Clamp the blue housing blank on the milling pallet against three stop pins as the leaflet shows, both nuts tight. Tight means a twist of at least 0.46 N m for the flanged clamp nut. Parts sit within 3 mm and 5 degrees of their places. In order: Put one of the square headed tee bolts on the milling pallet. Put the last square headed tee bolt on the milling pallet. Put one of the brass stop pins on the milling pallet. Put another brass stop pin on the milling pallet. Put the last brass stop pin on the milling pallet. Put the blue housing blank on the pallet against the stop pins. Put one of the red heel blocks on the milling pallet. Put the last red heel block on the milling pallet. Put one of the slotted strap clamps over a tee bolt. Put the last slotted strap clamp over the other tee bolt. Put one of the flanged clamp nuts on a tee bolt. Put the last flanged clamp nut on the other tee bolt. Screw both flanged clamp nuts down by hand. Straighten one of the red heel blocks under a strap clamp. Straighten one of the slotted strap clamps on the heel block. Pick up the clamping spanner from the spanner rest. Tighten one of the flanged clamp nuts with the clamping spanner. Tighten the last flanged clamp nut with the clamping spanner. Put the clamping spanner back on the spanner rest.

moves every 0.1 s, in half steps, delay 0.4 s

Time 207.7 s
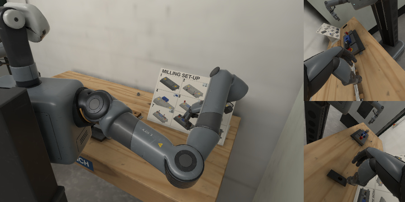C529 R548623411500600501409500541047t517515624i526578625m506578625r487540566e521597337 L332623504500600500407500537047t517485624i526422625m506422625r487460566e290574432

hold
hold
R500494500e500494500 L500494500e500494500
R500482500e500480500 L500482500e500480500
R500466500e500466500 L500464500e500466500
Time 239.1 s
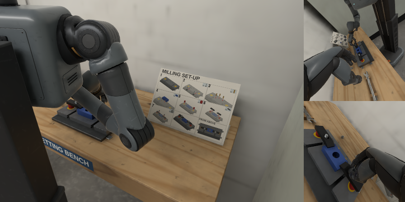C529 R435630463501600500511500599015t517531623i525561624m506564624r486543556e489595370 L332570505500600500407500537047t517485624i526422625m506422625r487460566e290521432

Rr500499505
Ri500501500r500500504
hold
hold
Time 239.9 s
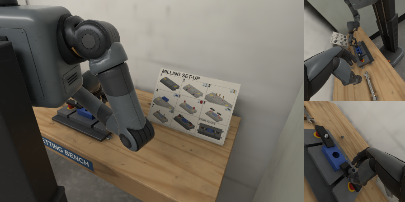C529 R435630463501600500511500599035t517521623i526572624m506572624r487540566e489595370 L332571505500600500407500537047t517485624i526422625m506422625r487460566e290521432

R500464500
R500478500
hold
hold
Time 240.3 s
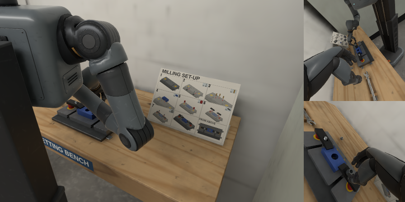C529 R435624463501600500511500599035t517521623i526572624m506572624r487540566e488596371 L332570505500600500407500537047t517485624i526422625m506422625r487460566e290521432

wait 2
Re513498509
Re544488531
Re569474553
R502500499e577464566
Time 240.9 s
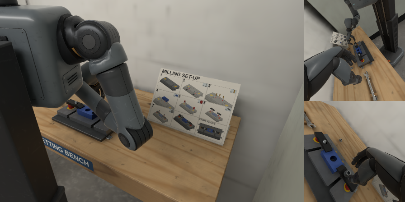C529 R435621463501600500511500599035t517521623i526572624m506572624r487540566e488596372 L332570505500600500407500537047t517485624i526422625m506422625r487460566e290521432

Re571458567
Re566454571
R499502498e557448571
Re551446569
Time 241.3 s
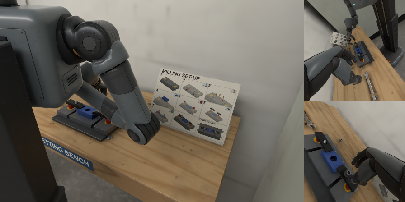C529 R435621463501600501511499599035t517521623i526572624m506572624r487540566e500591382 L332570504500600500407500537047t517485624i526422625m506422625r487460566e290521432

Re542442569
R502500499e536438569
R502500499498500501500e529436567
R502500499e522436564
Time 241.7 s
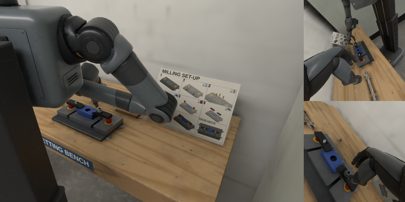C529 R435621463501600501511499599035t517521623i526572624m506572624r487540566e513580397 L332570505500600500407500537047t517485624i526422625m506422625r487460566e290521432

Re515436562
Re509434562
Re505440553
R502500499
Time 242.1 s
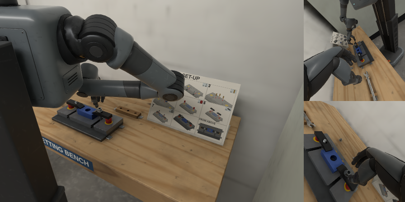C529 R435621463501600501511499599035t517521623i526572624m506572624r487540566e519567411 L332570505500600500407500537047t517485624i526422625m506422625r487460566e290521432

R502500499
hold
hold
hold
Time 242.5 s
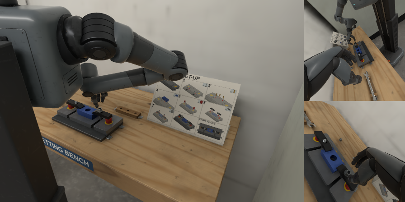C529 R435621463501600501511499599035t517521623i526572624m506572624r487540566e520555422 L332570505500600500407500537047t517485624i526422625m506422625r487460566e290521432

R522500496 L518518505500486500500t500495500i500505500m500506500
R547500491e534466467 L538536510500470500500
R575502487e548446449 L558554515500454500500t500495500i500505500
R595502484e553432429 L572566519500442500500t500495499m500502499
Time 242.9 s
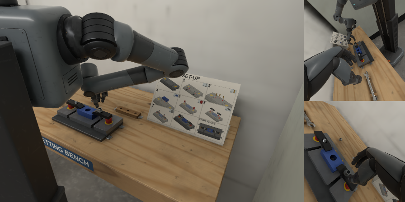C529 R435621463500600500511499599035t517521623i526572624m506572624r487540566e520556421 L332570504500600500407500537047t517485624i526422625m506422625r487460566e290521432

R602504479e548426418 L578572519502438499500t500499500
R602504479500502500500e539420418 L579574521502438499500
R601502482 L577576522502438499500
R601502484 L577578522502436499500
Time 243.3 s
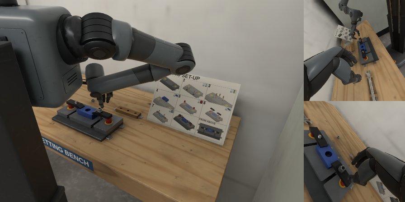C529 R447621461501600501511499599035t517521623i526572624m506572624r487540566e530545410 L341580507500600499401500511036t517480624i526427625m506427625r487460566e290523431

R597502483 L574574521501438498500
R597504483 L576572520503438497500
R599504482 L578574519504438499500
R597502483 L581572521504438499500
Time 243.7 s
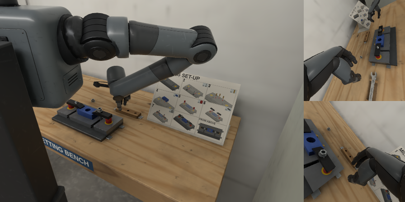C529 R470622457501600501511499599035t517521623i526572624m506572624r487540566e537527393 L358596512499600499406499465035t517479624i526427625m506428624r487460566e291529433

R581502485 L581574523504436499500
R556502491 L579576521502436499500
R530502496 L577576522502436499500
L575576524502436499500
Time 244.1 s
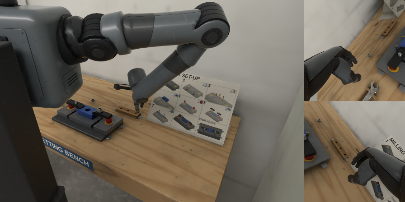C529 R491622454501600501511499599035t517521623i526572624m506572624r487540566e535513381 L375612517500600499432499427035t517480624i526427625m506428624r487460566e297544439

L577578524502436501500
R500500500 L574574521502438501500
L563560516502448501500
L546544510502462501500
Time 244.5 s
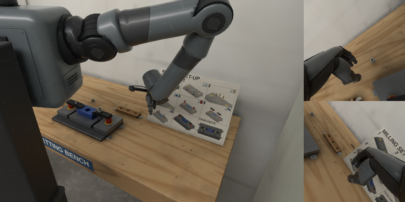C529 R502623452501600501511499599035t517521623i526572624m506572624r487540566e534509378 L392628522501600499473500404035t517480624i526427625m506428624r487460566e316568444

L524524506502480501500
hold
L498500501500498500500
hold
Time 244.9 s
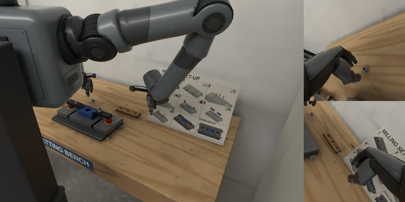C529 R502623452501600501511499599035t517521623i526572624m506572624r487540566e534509378 L406642526501600500514500401035t517480624i526427625m506428624r487460566e340579446

L500500500
L499502502
L496502507
L496500507
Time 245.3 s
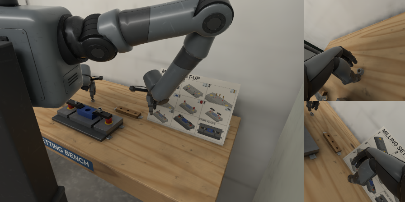C529 R502623452501600501511499599035t517521623i526572624m506572624r487540566e534509378 L408644526501600500520500402035t517480624i526427625m506428624r487460566e342579446

hold
hold
hold
hold
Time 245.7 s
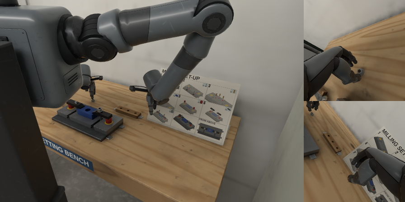C529 R502623452501600501511499599035t517521623i526572624m506572624r487540566e534509378 L408645527500600500520500402035t517480624i526427625m506428624r487460566e343579447

hold
L500518500e502498501
L500534500499502498500
L500536500
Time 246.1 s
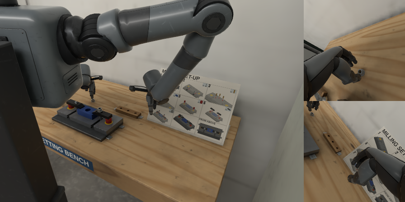C529 R502623452501600501511499599035t517521623i526572624m506572624r487540566e534509378 L408645528501600500520500402035t517480624i526427625m506428624r487460566e343579447

L500532500500500500500
L500520500
hold
hold
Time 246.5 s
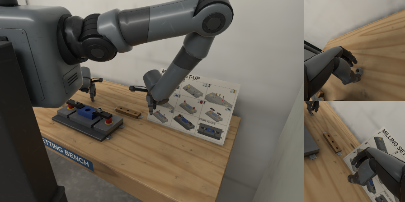C529 R502623452501600501511499599035t517521623i526572624m506572624r487540566e534509378 L408650528501600500519500402035t517480624i526427625m506428624r487460566e344580447

Lt500497500i500503500m500502501
Lt500495500i500505500m500504501
L500500500t500495500m500504500
Lt500495500i500505500m500506500
Lt500495500i500505500m500506500
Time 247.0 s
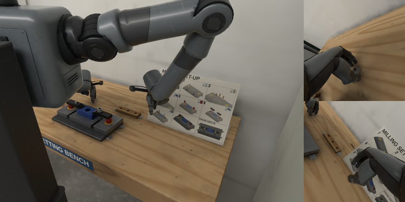C529 R502623452501600501511499599035t517521623i526572624m506572624r487540566e534509378 L408653528501600500519500402035t517479624i526427625m506428624r487460566e345580446

Li500505500m500505500
Lt500496500i500505500m500506500
Lt500495500i500505500m500506500
Lt500495500i500505500m500506500
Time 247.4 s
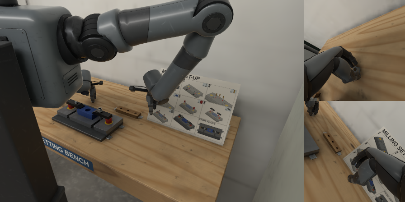C529 R502623452501600501511499599035t517521623i526572624m506572624r487540566e534509378 L408653528501600500519500402023t517474624i525433625m506434625r487460566e345580446

Lt500498499i500501499m500502499
Lt501489496i500505498m500505497r500499499
Lt502479493i499509497m500509495r500500497
L500496500t502473490i499512496m500512494
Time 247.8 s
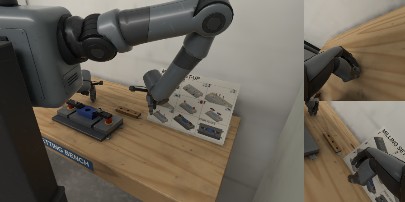C529 R502623452501600501511499599035t517521623i526572624m506572624r487540566e534509378 L408653528501600500519500402015t517470624i525439625m506440625r487460566e345580446

L499476498r500500497
L498454494500498500500i499513496m500513494r500500497
L491442469500492500500i499513495r500500497
L485436440500484500500r500500497e455504481
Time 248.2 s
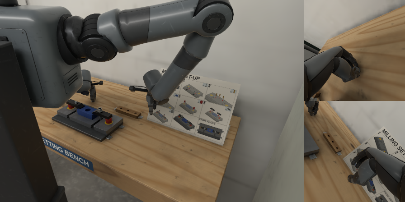C529 R502623452501600501511499599035t517521623i526572624m506572624r487540566e534509378 L408653528501600500519500402012t518468623i525440625m506440625r487460564e345580446

L480436422500478500500e456508475
L479440417500476500500r500499497e463512471
L480444416498476501500
L480444416498478501500
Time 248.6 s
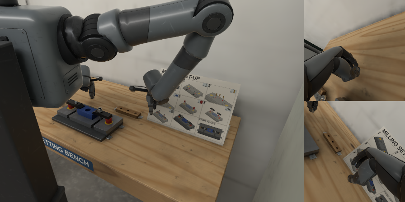C529 R502623452501600501511499599035t517521623i526572624m506572624r487540566e534509378 L407643523501600500523500403011t517467623i525440625m506440625r487460561e338580444

L479450412499478502500r500499499
L479460410499478502500e484516465
L482482422498486501500e483512468
L485506438498494501500e483512469
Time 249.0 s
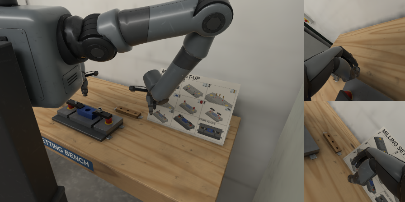C529 R502623452501600501511499599035t517521623i526572624m506572624r487540566e534509378 L402629505502600501540500408011t517468623i525440624m506440625r487459558e331583437

L492518463e490508480
L497516488t503479492i499510496m500512494r500499499
L500510500t502483494i499508497m500510495
hold
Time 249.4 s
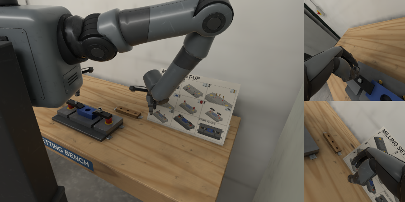C529 R502623452501600501511499599035t517521623i526572624m506572624r487540566e534509378 L398623488502600501551500414011t517468623i525440624m506440625r487458557e327586429

Lm500510496
hold
L499502498
L502512499
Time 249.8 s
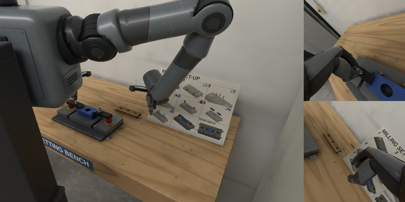C529 R502623452501600501511499599035t517521623i526572624m506572624r487540566e534509378 L397626485501600500551500414011t517468623i525440624m506440625r486457556e326587428

L504520499
L502520499
L500516500
hold
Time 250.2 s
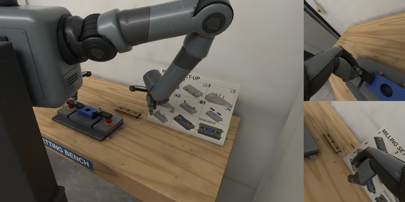C529 R502623452501600501511499599035t517521623i526572624m506572624r487540566e534509378 L397626485501600500551500414011t517468623i525440624m506440625r486457556e326587428

hold
Lt502480494i499510497m500511495
Lt502478492i499511496m500512494
L500502500500502500500t502475491i499512496m500513494
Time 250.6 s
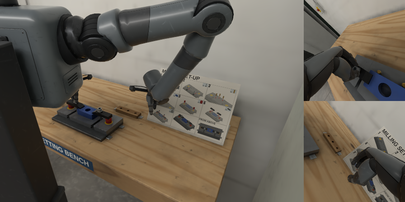C529 R502623452501600501511499599035t517521623i526572624m506572624r487540566e534509378 L398630485501600500551500414011t517468623i525440624m506440625r486457556e327587427

L500502500500516500500
L500502500500536500500
L501504498500558500500e440462507
L501504498499576498500
L501504498499584498500
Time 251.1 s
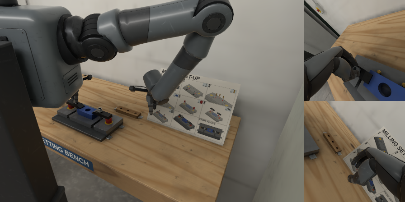C529 R502623452501600501511499599035t517521623i526572624m506572624r487540566e534509378 L398630485501600501547500412010t517467623i525440624m506440625r486457556e325587428

L501502498500586500500
L501504498498584501500e440426515
L501504498498584501500
L501504498499586498500
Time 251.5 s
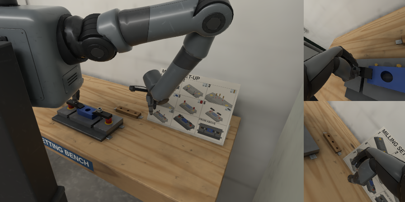C529 R502623452501600501511499599035t517521623i526572624m506572624r487540566e534509378 L398630485501600501498501400010t517467623i525440624m506440625r486457556e311577429

L501504496499586498500
L501504496500586500500
L501504498498582501500
L499504498498572499500
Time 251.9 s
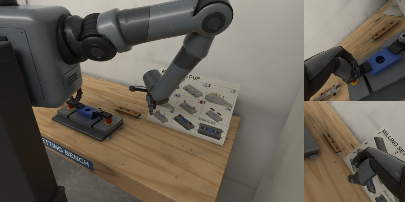C529 R502623452501600501511499599035t517521623i526572624m506572624r487540566e534509378 L398630484501600500439501421010t517468623i525440624m506440625r486457556e301561433

L499504498498558499500e530416562
L499504498500552500500
L500504500501552502500e538450545
L500504500499552502500e525494524
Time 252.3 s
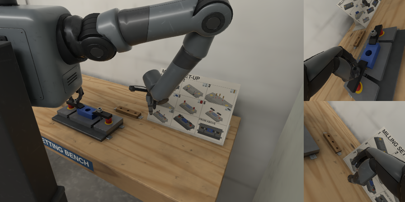C529 R502623452501600501511499599035t517521623i526572624m506572624r487540566e534509378 L398630483501600500405501469010t517468623i525441624m506440625r486457556e301543445

L499504498498554501500e518524512
L499504496498562499500
L499504498498574501500
L501504498498582501500
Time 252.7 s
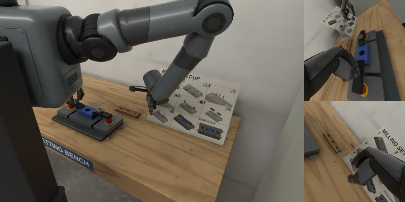C529 R502623451501600501511499599035t517521623i526572624m506572624r487540566e534509378 L398630483500600500400500507010t517467623i525440624m506440625r486457556e308533454

L501504498500586500500
L499504498500586500500
L499504498498586501500e567514531
L499504498498584501500
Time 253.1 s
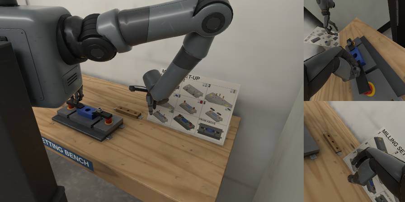C529 R502623452501600501511499599035t517521623i526572624m506572624r487540566e534509378 L397630483501600500417501556010t517467623i525440624m506440625r486457556e315539458

L499504498501584502500e568504527
L499504498501584502500
L499504498500586500500
L500504500500584500500e557488517
